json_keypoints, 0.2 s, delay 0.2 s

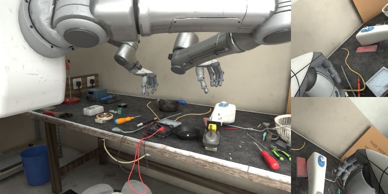R 657 -327 235, 27 -15 -95, 92 -26 30, 44, tips 14 21 134, 25 81 135, 7 81 135, -11 83 131. L 675 -30 170, 14 -4 -99, -95 27 -14, 5, tips 17 -35 122, 18 -67 124, 7 -47 80, -11 -44 71. Camera -220 -582 389, 82 53 -22, 54 -84 -1
{"right": {"points": [624.7, -309.1, 349.7, 627.1, -318.1, 225.8, 686.1, -335.0, 244.9], "thumb": [13.7, 20.8, 134.4], "index": [25.0, 81.1, 135.4], "middle": [6.5, 81.5, 134.9], "ring": [-11.2, 82.5, 131.5]}, "left": {"points": [658.7, -25.5, 289.0, 663.3, -26.3, 168.4, 687.5, -33.3, 172.0], "thumb": [17.2, -35.2, 121.9], "index": [18.2, -67.1, 123.9], "middle": [7.1, -46.6, 79.8], "ring": [-10.6, -43.5, 71.3]}}

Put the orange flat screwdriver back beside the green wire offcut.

{"right": {"points": [601.7, -229.9, 339.7, 610.9, -256.7, 218.7, 672.3, -254.2, 240.3], "thumb": [13.8, 20.1, 134.7], "index": [25.2, 81.6, 135.5], "middle": [6.5, 81.3, 135.0], "ring": [-11.3, 82.3, 131.4]}, "left": {"points": [666.2, 52.2, 305.9, 674.5, 51.2, 185.5, 699.2, 46.7, 189.9], "thumb": [17.2, -35.5, 122.0], "index": [18.0, -66.7, 123.8], "middle": [7.0, -46.4, 79.3], "ring": [-10.6, -43.1, 71.5]}}
